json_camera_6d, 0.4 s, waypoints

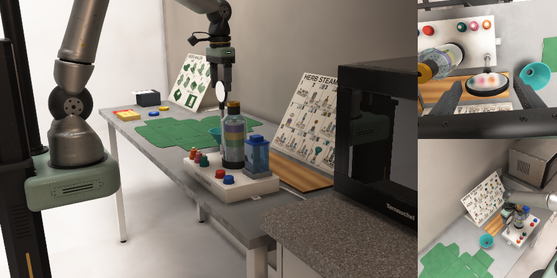R 38 -167 1371, 4 96 27, -42 -23 88, 81. Base. Camera 491, -4 -96 -28
{"arm": {"position": [0.038, -0.167, 1.371], "rotation": [-0.906, 0.148, -0.397, -0.421, -0.233, 0.876], "gripper": 0.081}, "base": [0.000, 0.000, 0.000]}

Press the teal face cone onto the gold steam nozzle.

{"arm": {"position": [0.043, -0.208, 1.374], "rotation": [-0.906, 0.152, -0.395, -0.420, -0.208, 0.883], "gripper": 0.081}, "base": [0.000, 0.000, 0.000]}
